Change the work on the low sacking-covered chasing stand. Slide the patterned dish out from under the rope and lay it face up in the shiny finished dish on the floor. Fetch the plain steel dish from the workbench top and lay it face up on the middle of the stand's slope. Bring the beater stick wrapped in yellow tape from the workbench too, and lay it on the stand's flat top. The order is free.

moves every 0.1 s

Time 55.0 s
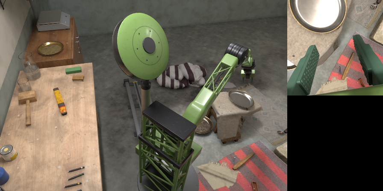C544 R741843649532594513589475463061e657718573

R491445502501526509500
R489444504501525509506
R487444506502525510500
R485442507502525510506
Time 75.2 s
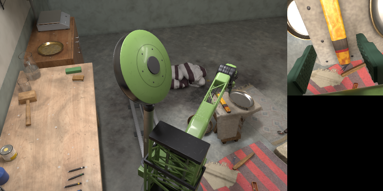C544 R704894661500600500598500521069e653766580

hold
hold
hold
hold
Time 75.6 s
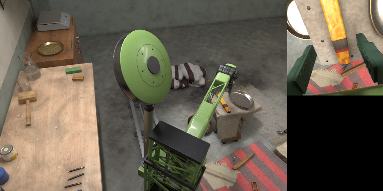C544 R704894661500600499598500521069e653766580

hold
hold
hold
hold
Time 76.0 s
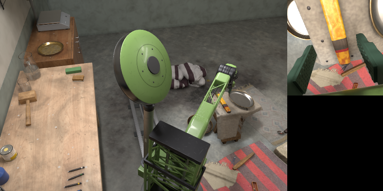C544 R704894661500600499598500521069e653766580

done
